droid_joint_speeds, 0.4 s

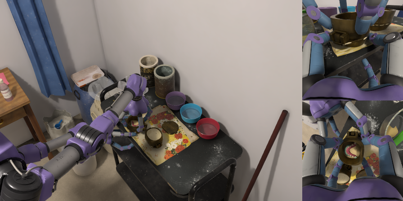R joints 58 -18 29 34 -113 78, 716 -8 855, -9 8 -99, 90 -41 -11, 85, tips 0 -53 178, 51 -1 178, 1 52 178, -54 -2 178. L joints 10 -7 64 99 -47 44, 696 7 767, 71 -68 -18, -40 -60 69, 111, tips 0 68 179, 68 -3 179, 0 -62 178, -62 0 178. Camera -30 -912 2176, 49 51 -71, 67 -74 -6

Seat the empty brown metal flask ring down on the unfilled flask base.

[-0.03, -0.01, 0.13, 0.06, -0.14, 0.07, 0.64, 0.000, 0.000, 0.000, 0.000, 0.000, 0.000, 0.000, 0.000, 0.000, 0.000, 0.000, 0.000, -0.01, 0.00, 0.01, 0.00, 0.00, 0.00, 0.45, 0.000, 0.000, 0.000, 0.000, 0.000, 0.000, 0.000, 0.000, 0.000, 0.000, 0.000, 0.000]
